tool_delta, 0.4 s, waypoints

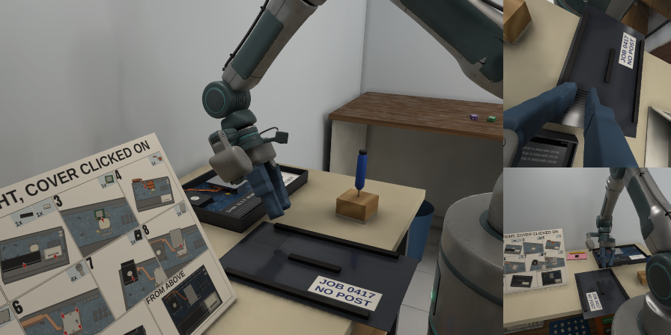R 46 407 831, 40 84 -37, -49 -15 -86, 19. Base. Camera 471, 0 35 94, 100 1 0

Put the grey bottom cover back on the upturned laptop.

R570556556500531499500 B500500500
